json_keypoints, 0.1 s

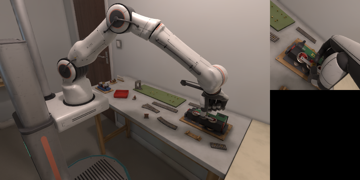R 474 -549 935, 2 0 -100, 100 5 2, 4, tips 26 47 154, 26 84 156, 9 63 99, -14 59 89, -31 57 80. Camera -232 -722 1376, 65 63 -42, 69 -72 -2
{"arm": {"points": [471.7, -549.3, 1054.5, 461.7, -550.1, 934.3, 486.1, -548.8, 934.8], "thumb": [26.0, 47.5, 154.3], "index": [26.1, 83.6, 156.2], "middle": [9.1, 62.8, 99.2], "ring": [-13.7, 59.0, 88.6], "little": [-30.6, 57.0, 79.7]}}

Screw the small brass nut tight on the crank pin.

{"arm": {"points": [471.9, -549.6, 1054.8, 462.5, -550.4, 934.6, 485.9, -549.1, 935.0], "thumb": [14.7, 49.1, 154.3], "index": [35.3, 81.5, 156.3], "middle": [9.0, 62.8, 98.9], "ring": [-13.8, 58.8, 88.2], "little": [-30.1, 57.1, 79.3]}}
